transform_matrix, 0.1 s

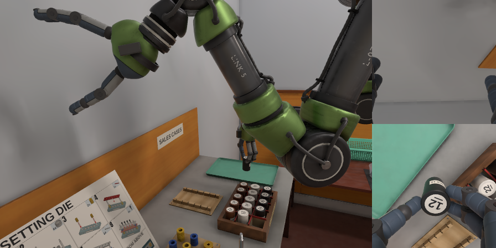R 425 -254 148, 0 -1 -100, -71 71 -1, 27, tips 0 -22 144, 12 23 146, -12 22 146. L 559 469 601, 88 46 -13, -11 -6 -99, 126, tips 0 75 145, 12 -74 147, -12 -74 147. Base. Camera 201 748 604, 44 -86 -28, -90 -44 -6
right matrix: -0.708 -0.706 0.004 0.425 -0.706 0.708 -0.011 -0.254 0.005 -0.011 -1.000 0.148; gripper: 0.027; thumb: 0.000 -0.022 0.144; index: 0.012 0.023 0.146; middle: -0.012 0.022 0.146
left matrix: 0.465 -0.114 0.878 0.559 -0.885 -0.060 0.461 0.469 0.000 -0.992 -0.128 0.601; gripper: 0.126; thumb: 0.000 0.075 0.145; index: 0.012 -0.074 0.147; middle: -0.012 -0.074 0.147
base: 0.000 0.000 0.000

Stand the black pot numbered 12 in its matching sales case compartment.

right matrix: -0.708 -0.707 0.002 0.401 -0.707 0.708 -0.003 -0.185 0.001 -0.004 -1.000 0.148; gripper: 0.013; thumb: 0.000 -0.008 0.139; index: 0.012 0.010 0.142; middle: -0.012 0.011 0.143
left matrix: 0.465 -0.115 0.878 0.559 -0.885 -0.060 0.461 0.469 0.000 -0.992 -0.129 0.601
